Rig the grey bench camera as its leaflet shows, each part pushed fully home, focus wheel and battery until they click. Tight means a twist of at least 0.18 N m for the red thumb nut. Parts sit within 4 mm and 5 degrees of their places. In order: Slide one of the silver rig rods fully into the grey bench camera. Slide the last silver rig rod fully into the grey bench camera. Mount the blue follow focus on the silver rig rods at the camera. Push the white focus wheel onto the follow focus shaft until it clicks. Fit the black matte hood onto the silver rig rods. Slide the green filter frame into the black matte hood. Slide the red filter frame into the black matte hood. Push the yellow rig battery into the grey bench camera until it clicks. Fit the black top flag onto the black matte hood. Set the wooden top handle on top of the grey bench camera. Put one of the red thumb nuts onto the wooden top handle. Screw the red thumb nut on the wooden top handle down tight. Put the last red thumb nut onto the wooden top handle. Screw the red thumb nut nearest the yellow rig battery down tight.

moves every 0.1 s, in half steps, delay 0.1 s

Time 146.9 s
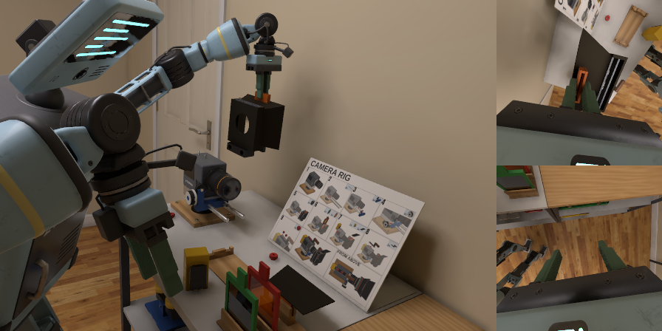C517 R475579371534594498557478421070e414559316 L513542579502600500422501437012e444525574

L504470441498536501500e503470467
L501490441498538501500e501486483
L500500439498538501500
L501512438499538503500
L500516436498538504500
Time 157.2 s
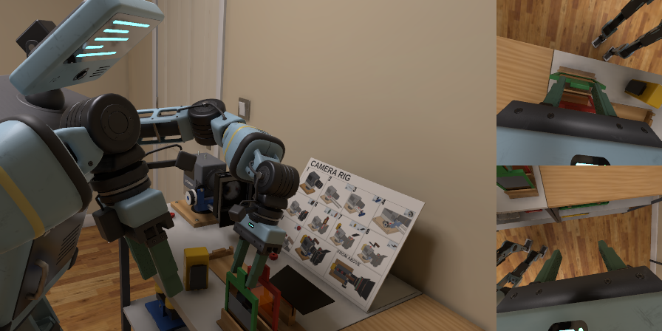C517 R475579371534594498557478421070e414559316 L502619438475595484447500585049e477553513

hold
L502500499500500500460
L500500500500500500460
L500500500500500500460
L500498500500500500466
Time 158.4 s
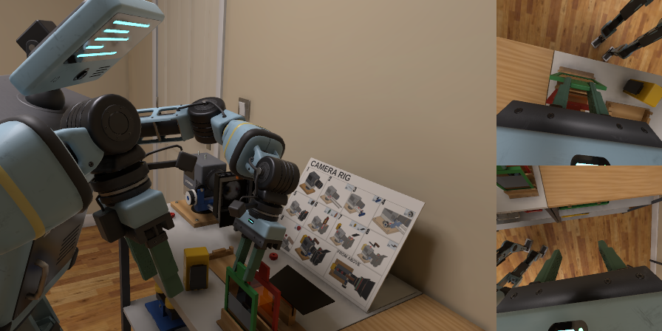C517 R475579371534594498557478421070e414559316 L502614438475595484447500585031e477551513

L498404520503486498500
L498400532503476498500e482436535
L498400542504470500500e475432544
L498402546504470500500e474436545
L497406552504470500500
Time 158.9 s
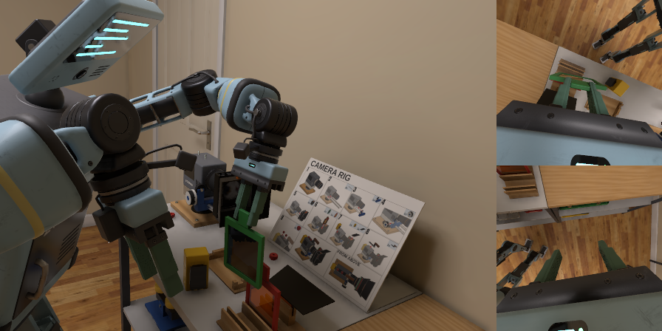C517 R475579371534594498557478421070e414559316 L501587446480596483431499573031e472535520

L497406556503468498500
L495410564503468498500
L495414567503468498500
L495418571503468498500e459456551
L494426577503470498500e457462555
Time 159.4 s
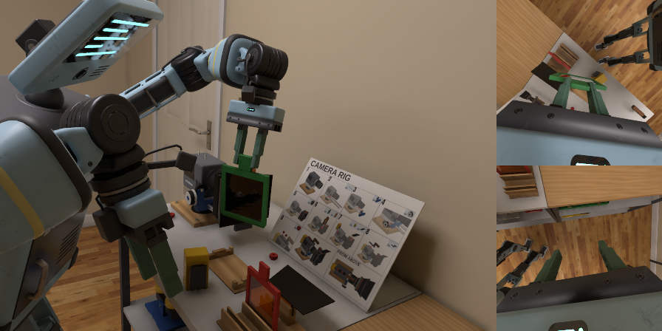C517 R475579371534594498557478421070e414559316 L500563463488597481413499549031e464522535

L493430584502468499500e457470560
L493436587502468499500e455476561
L493444591502468499500e457482560
L494452596500468500500e455490564
L491462600500468500500e453496565
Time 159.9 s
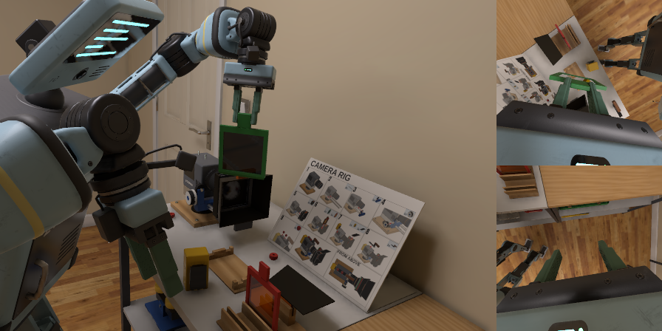C517 R475579371534594498557478421070e414559316 L499545487496598479402500519031e452514551

L492472604500470500500e462512568
L493472606499468498500e465522569
L491486607499468498500e462526568
L491500607499468498500e462534568
L491506607497468499500e466542566
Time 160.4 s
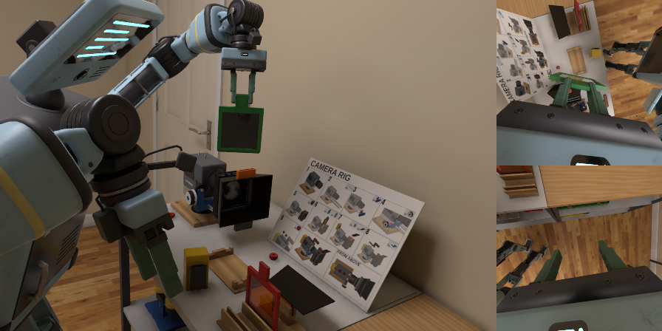C517 R475579371534594498557478421070e414559316 L497539515504597478401501489031e441517570

L493516606498468501500e465546562
L493528603497468499500e469556560
L496538599496466498500
L498554595497466499500
L496556585497468499500e467564546
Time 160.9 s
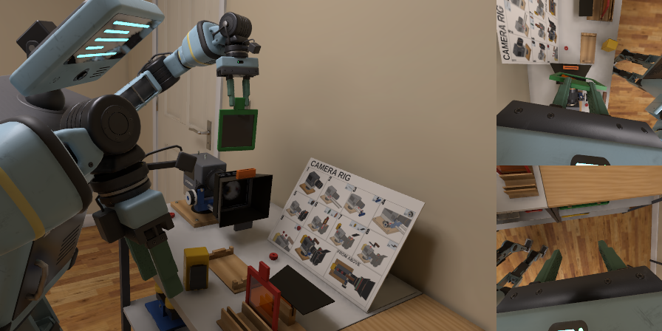C517 R475579371534594498557478421070e414559316 L495546544512596477409501458031e431531587

L497566556498478501500
L499568524
L499548506500498500500
L500520500
L500504500
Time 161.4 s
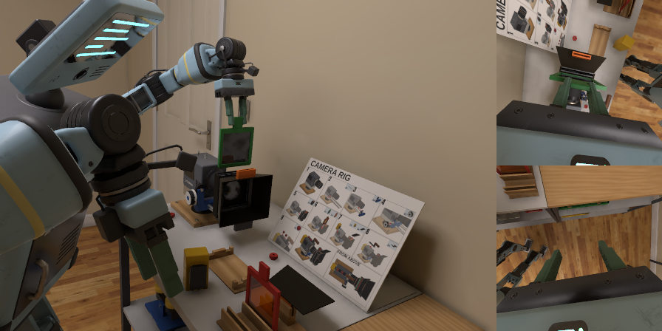C517 R475579371534594498557478421070e414559316 L495561554516596477415501447031e424545596

hold
L500500500
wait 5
L499504498
L499512498499500498500
L499516498
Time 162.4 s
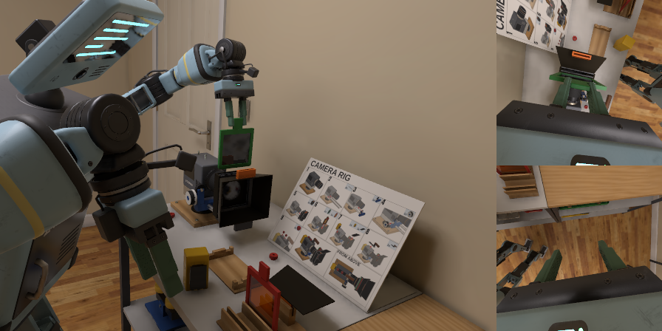C517 R475579371534594498557478421070e414559316 L495562554516596477415501447031e424545596

L500514500
L500512500
L500512500
L500508500
hold
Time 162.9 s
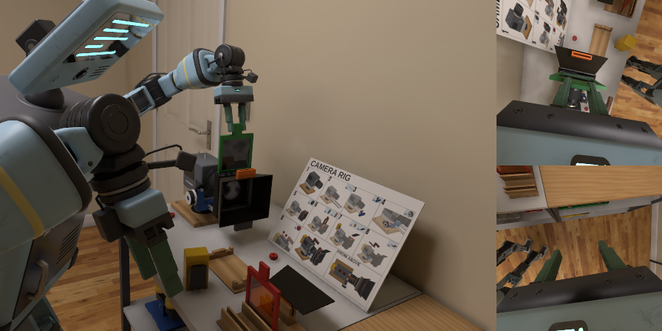C517 R475579371534594498557478421070e414559316 L495566554516596477415502447031e423548597

hold
L498534501
L498568501
L499582503
L499578503
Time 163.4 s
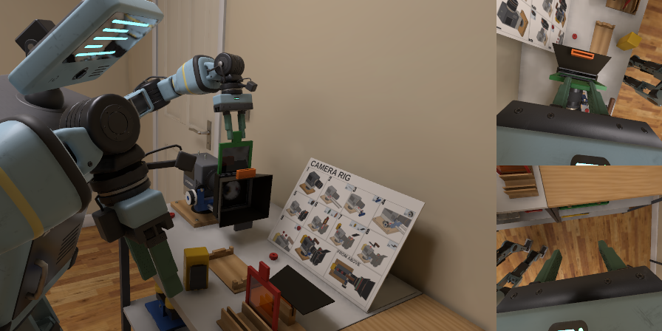C517 R475579371534594498557478421070e414559316 L495574554516596477415502447031e421551599

L498578504
L498576501
L498558501
L498536501
L498518501
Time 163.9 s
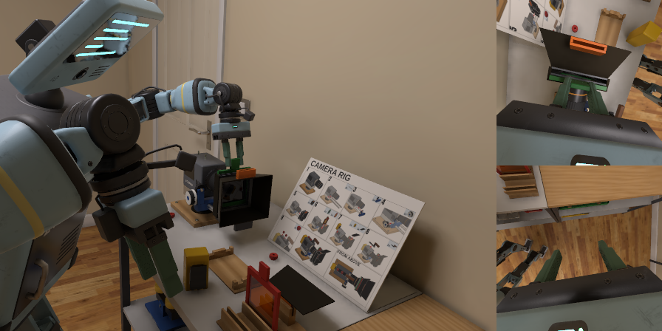C517 R475579371534594498557478421070e414559316 L495594555516596477415502447031e417559601

L500506500
hold
hold
L500502500500500500514
hold
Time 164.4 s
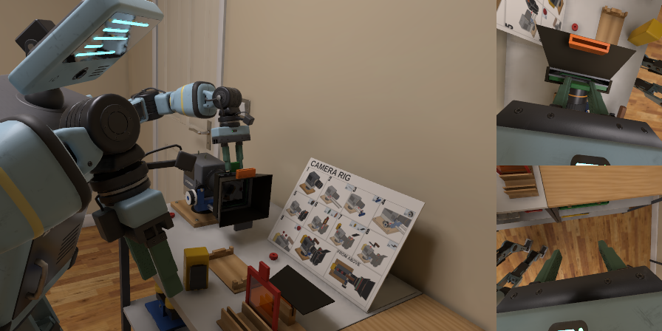C517 R475579371534594498557478421070e414559316 L494596555516596477415502447031e417559601

hold
hold
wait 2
L495464510
L490430511500498500500e499480498
Re500500500 L497438480500486504500e514470489
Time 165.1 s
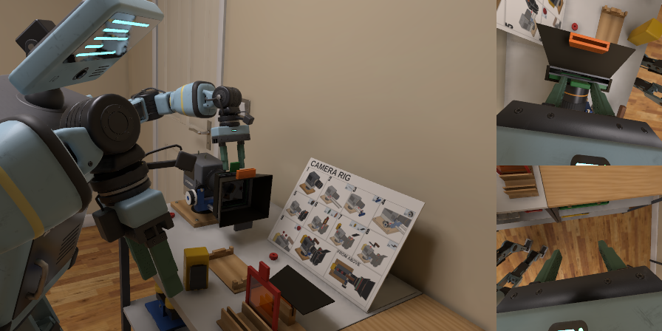C517 R475579371534594498557478421070e414559316 L494594555516596477415502447045e417559601

L508470445499474510500e536460482
L515500422501468513500
L522506414502464511500
L521516412500464512500
L521516412500464512503
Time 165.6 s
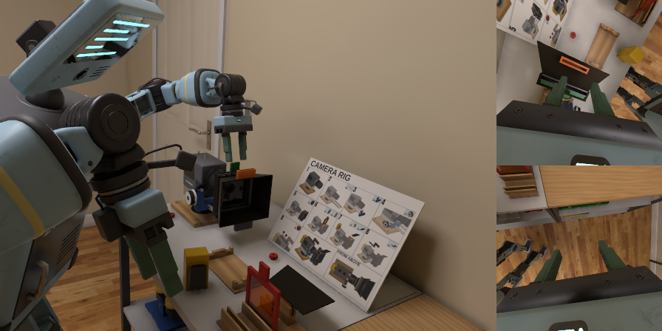C517 R475579371534594498557478421070e414559316 L496587541514597481430496429045e427549596

L519516413500464512500
L521516412501462509500e562462448
L521514412501462509500e562462440
L521514412501462509500e561468436
L521516412503464508500e559474432
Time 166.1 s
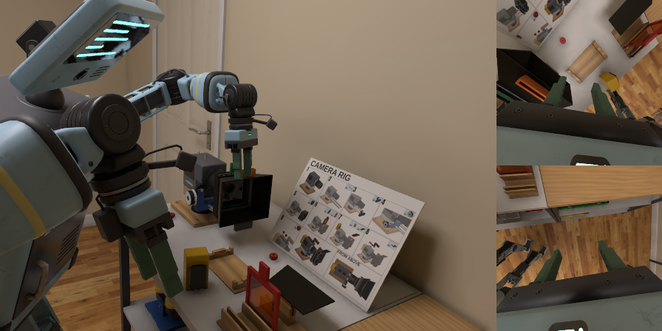C517 R475579371534594498557478421070e414559316 L501591517510599486460491409048e444539583

L519518413503464508500e556476427
L519514413503462508500e555480421
L521514412503462508500e550482417
L521516412501464506500e545484413
L520518415504464507500
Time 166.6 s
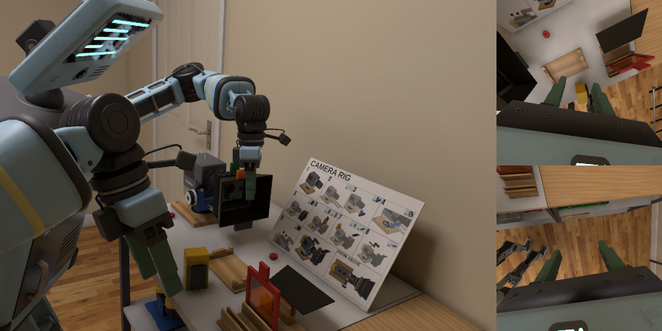C517 R475579371534594498557478421070e414559316 L507595492506599491495492400048e460533561

L522512414503462505500
L519514410503462505500
L519516406503464505500
L518516400505464504500
L517514395507464503500
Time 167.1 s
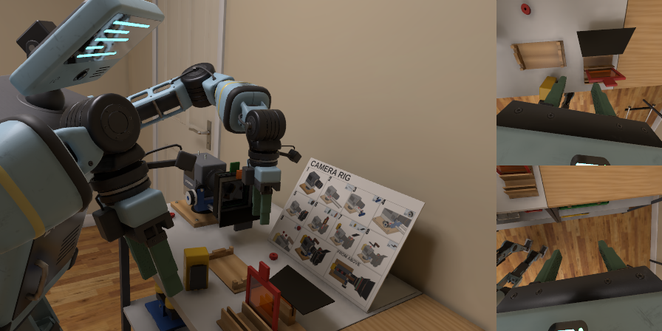C517 R475579371534594498557478421070e414559316 L512600468503600496530496405048e470533535

L513512400507468503500
L508508429503478501500
L506504464500488500500
hold
L500502500
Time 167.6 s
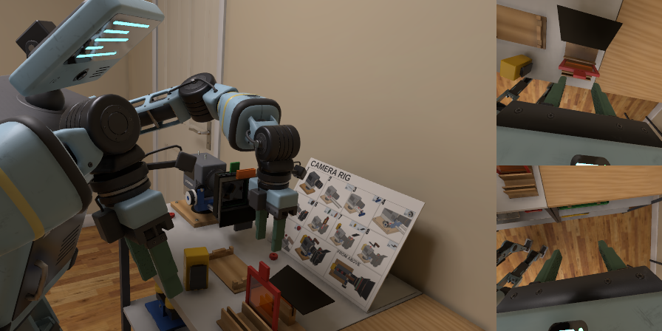C517 R475579371534594498557478421070e414559316 L515603446501600501553500415048e472537510

hold
hold
hold
hold
hold
L502520499
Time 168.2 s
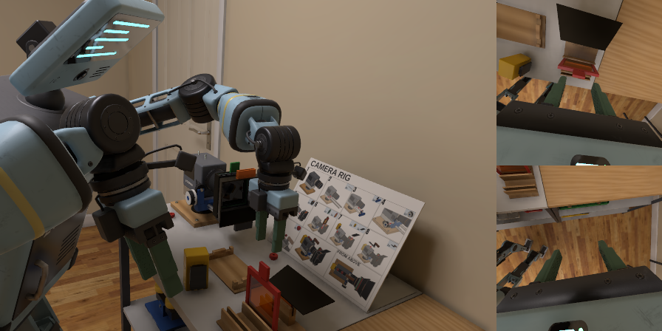C517 R475579371534594498557478421070e414559316 L515603446501600500553500415048e472537510

L502542499
L500552500502500499500
L501548502
L500548500
L500544500
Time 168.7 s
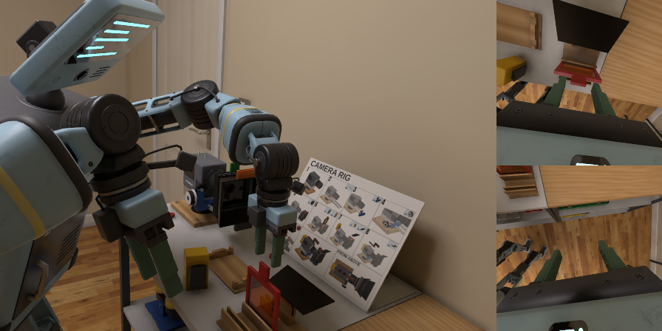C517 R475579371534594498557478421070e414559316 L515613446501600501553500415048e474542510

L500534500
L500518500
L500508500
hold
hold
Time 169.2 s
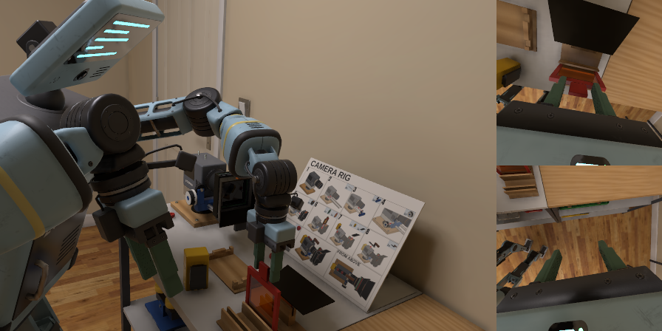C517 R475579371534594498557478421070e414559316 L515620446501600501553500415048e475546509

L500500500500500500460
L500500500500500500460
L500500500500500500461
hold
hold
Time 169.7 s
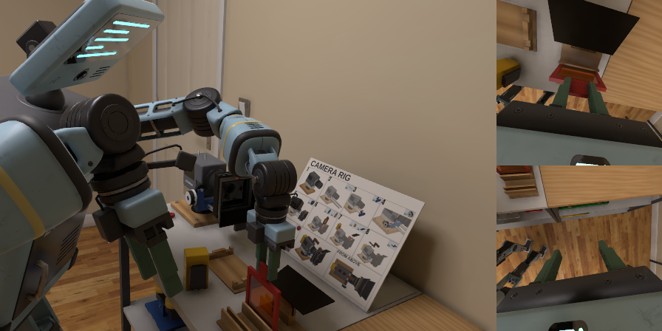C517 R475579371534594498557478421070e414559316 L515620446501600501553500415031e475546509

hold
L500462500e493476500
L501424502e488460503
L498404508500506500500e486454511
L494408518498514501500e485452521
L495406529498524501500e485454533
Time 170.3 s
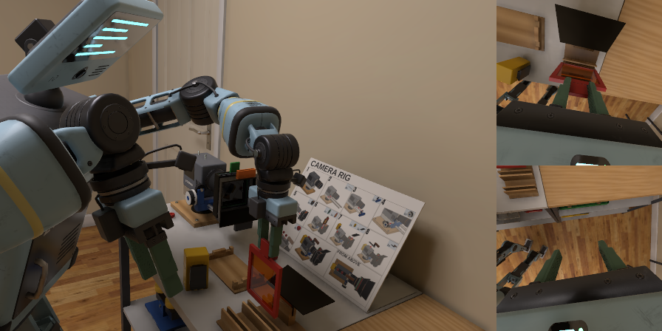C517 R475579371534594498557478421070e414559316 L515605447501600501550500413031e473539510

L493404542501532502500e485460540
L490404549501534502500e483460544
L491406553500534500500e479458546
L489414558500534500500
L487416562500536500500
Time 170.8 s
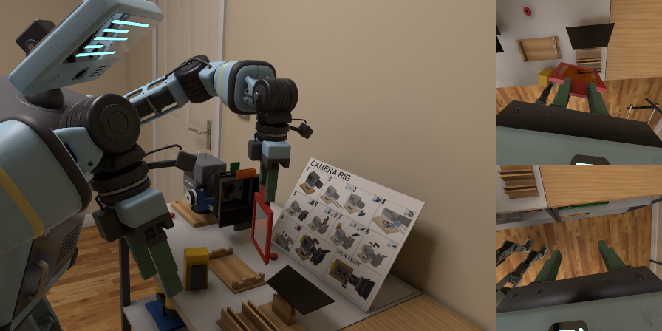C517 R475579371534594498557478421070e414559316 L513579460501600501522501403031e468527521

L487422570501536502500
L487426574501534502500
L486430579499534503500
L485436582498534501500
L484444588500534500500
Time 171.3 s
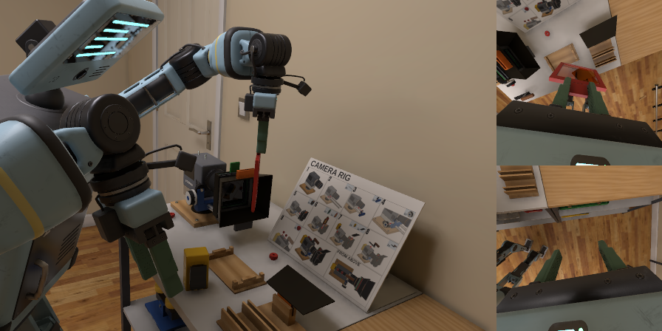C517 R475579371534594498557478421070e414559316 L509558480500600501489501401031e462520537

L483450590501534502500
L481458594501536502500e471498563
L483464598500536500500e467500565
L482472600500534500500e467506565
L481478602501534502500e468512562
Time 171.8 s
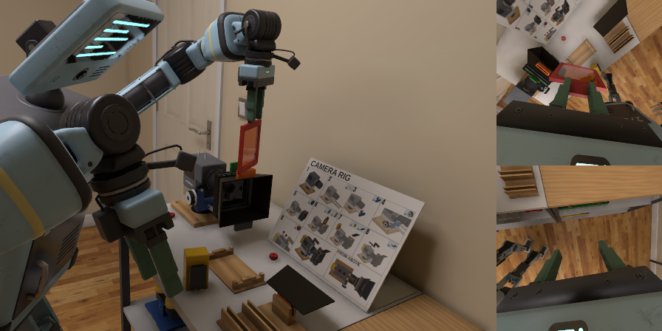C517 R475579371534594498557478421070e414559316 L504546506500600502457501410031e454519555

L481486602501536502500e468518562
L482490603501536502500e467520561
L482498600501534502500e462518557
L485508594501536502500e456514551
L487512588500536500500e458512545
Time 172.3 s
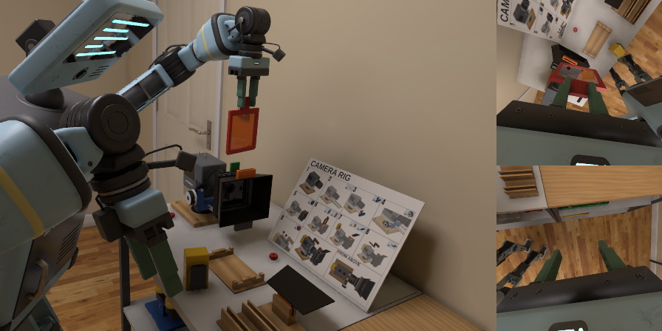C517 R475579371534594498557478421070e414559316 L500544534499600503430501429031e445524572

L487518581502534499500e461516543
L491538557503524501500e474526537
L496552531501514502500e484532531
L500544512e491524520
L499520503e494508509
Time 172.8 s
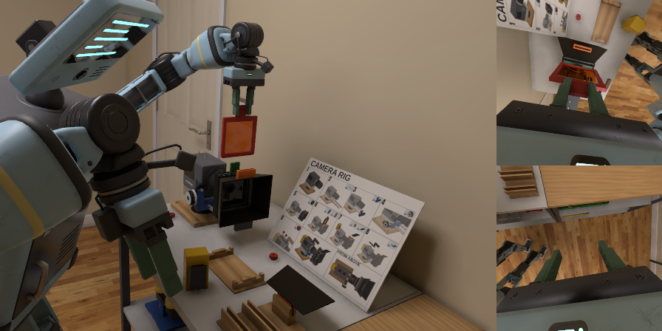C517 R475579371534594498557478421070e414559316 L497554550499600504415501447031e437530583

L499504498
hold
hold
hold
hold
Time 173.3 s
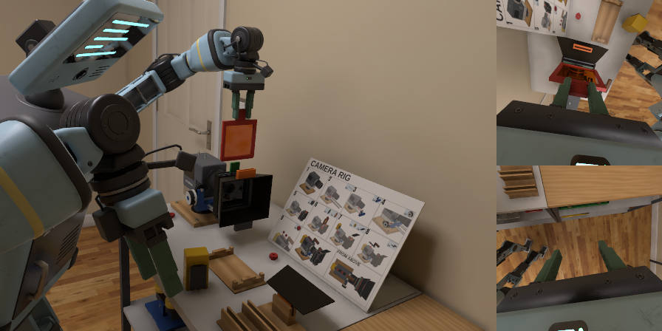C517 R475579371534594498557478421070e414559316 L497555550499600504415501447031e436531584

hold
hold
L498534501
L498564504501500497500
L498556504
L498526501
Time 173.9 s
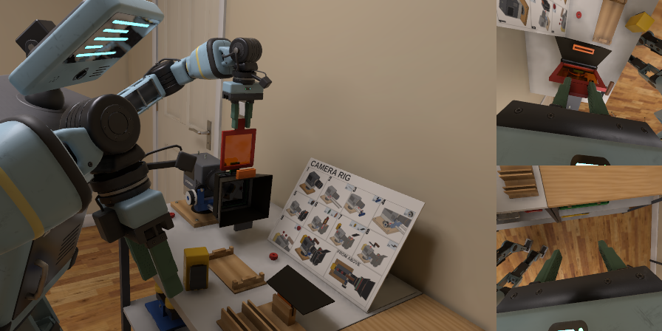C517 R475579371534594498557478421070e414559316 L497564550500600504415503447031e435534586

L499514498
L499512498
L500508500
hold
hold
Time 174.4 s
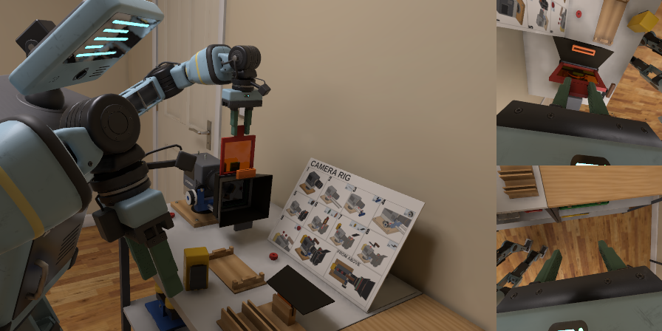C517 R475579371534594498557478421070e414559316 L497567550501600504415503447031e435537588

hold
L500532500
L499566503
L500582504e495530515
L499580503e496526512
L499578503e497528511
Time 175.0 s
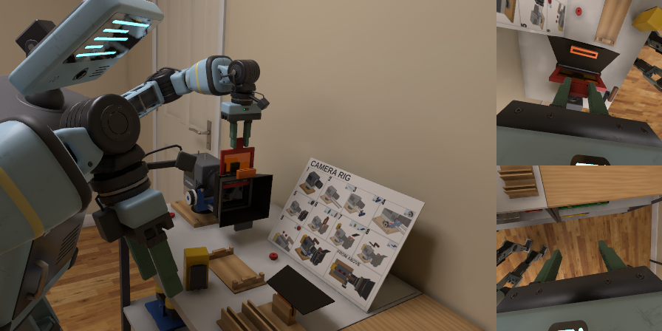C517 R475579371534594498557478421070e414559316 L497579550500600504415502447031e434542590

L499576503e496524509
L501558502
L501536502
L500518500
hold
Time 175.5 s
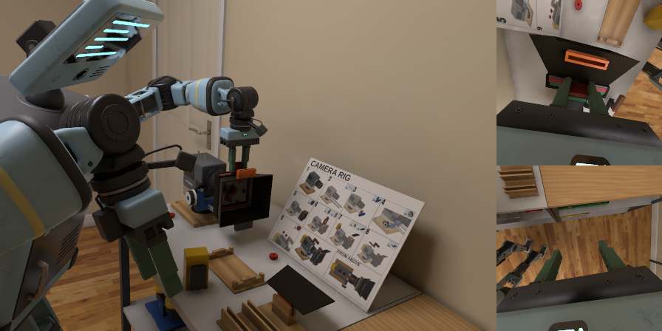C517 R475579371534594498557478421070e414559316 L497596551500600503415502447031e433547593

L501502502
hold
L501504502500500500513
hold
hold
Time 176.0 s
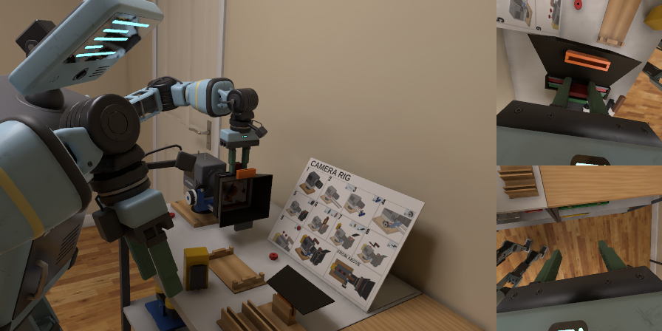C517 R475579371534594498557478421070e414559316 L497597551500600503415502447037e433548593

hold
hold
hold
R500516545499486506500 L499466498
R500534592499470510503 L498434497501500497506
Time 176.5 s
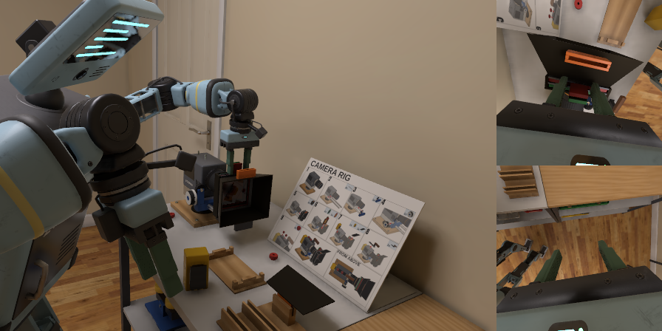C517 R475579371534594498557478421070e414559316 L497597551500600503415502447044e433548593

R501540608497466511500 L493430488500502493500
R501540608500466512500 L482446476497502488512
R500538606502464511500e581500551 L470464462495500477500
R499540604501464509503e579504555 L460478454495500470507
R499538604501466509500e579506562 L456484452496500467500
